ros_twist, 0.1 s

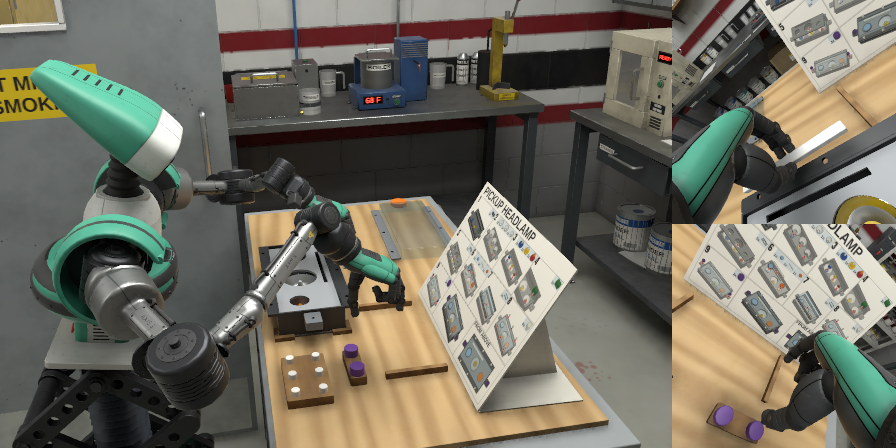R 519 -240 145, 1 1 -100, 100 0 1, 46, tips 15 5 125, 15 89 126, 6 44 75, -10 40 66, -21 39 60. L 500 97 113, 11 0 -99, -99 -2 -11, 9, tips 15 -34 124, 23 -58 125, 7 -58 125, -10 -41 57, -21 -40 52. Base. Camera 293 -1270 773, 14 91 -40, 99 -16 -3

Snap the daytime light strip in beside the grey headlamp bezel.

right_twist: {linear: {x: 0.000, y: 0.000, z: 0.000}, angular: {x: 0.00, y: 0.00, z: 0.00}}
right_gripper: {position: 0.046}
right_thumb: {thumb_x: 0.000, thumb_y: 0.000, thumb_z: 0.000}
right_index: {index_x: 0.000, index_y: 0.000, index_z: 0.000}
right_middle: {middle_x: 0.000, middle_y: 0.000, middle_z: 0.000}
right_ring: {ring_x: 0.000, ring_y: 0.000, ring_z: 0.000}
right_little: {little_x: 0.000, little_y: 0.000, little_z: 0.000}
left_twist: {linear: {x: -0.089, y: 0.007, z: -0.076}, angular: {x: 0.00, y: 0.00, z: 0.00}}
left_gripper: {position: 0.000}
left_thumb: {thumb_x: 0.000, thumb_y: 0.000, thumb_z: 0.000}
left_index: {index_x: 0.000, index_y: 0.000, index_z: 0.000}
left_middle: {middle_x: 0.000, middle_y: 0.000, middle_z: 0.000}
left_ring: {ring_x: 0.000, ring_y: 0.000, ring_z: 0.000}
left_little: {little_x: 0.000, little_y: 0.000, little_z: 0.000}
cmd_vel: {linear: {x: 0.000, y: 0.000}, angular: {z: 0.00}}
